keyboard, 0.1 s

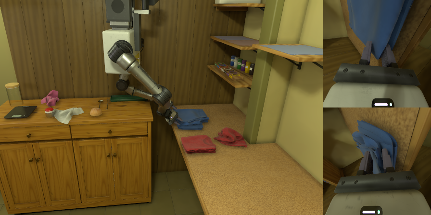R 155 833 1687, 81 57 11, -57 82 -7, 26. L 125 833 1911, 82 57 -2, -57 82 -3, 28. Base. Camera 891, 1 39 92, 100 -2 0

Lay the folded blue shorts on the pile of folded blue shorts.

-
